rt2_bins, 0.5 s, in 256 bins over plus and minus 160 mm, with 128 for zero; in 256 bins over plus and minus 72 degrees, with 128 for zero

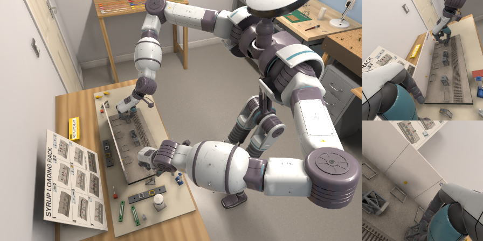R 687 -209 947, 7 -24 -97, 100 4 6, 7, tips 22 38 153, 24 75 155, 9 55 81. L 639 260 1081, 0 0 -100, -57 82 0, 18, tips 22 -31 153, 23 -85 155, 9 -54 93. Base. Camera 691 805 1958, -21 -64 -74, -95 32 -1

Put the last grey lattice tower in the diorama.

0 128 128 128 128 128 128 255 128 126 128 128 129 128 128 128 128 128 128 128 128 128 128 215 128 128 128 128 128 128 128 128 128 128 128 128
